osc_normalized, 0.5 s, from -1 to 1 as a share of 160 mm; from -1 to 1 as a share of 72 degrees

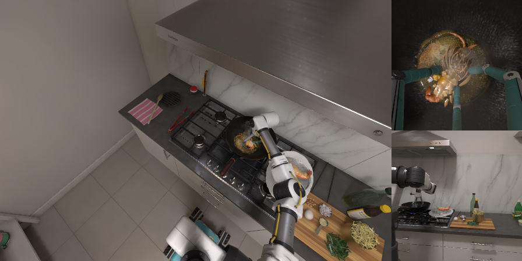R 699 109 71, 5 13 -99, 94 -35 0, 48, tips 0 -37 199, 29 17 198, -18 11 198. Base. Camera 35 41 1074, 42 34 -84, 63 -78 0

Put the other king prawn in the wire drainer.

[-0.001, 0.005, 0.326, 0.000, 0.000, 0.000, 0.61, 0.000, 0.000, 0.000, 0.018, 0.004, 0.004, -0.010, -0.013, 0.005, 0.000, 0.000, 0.000]
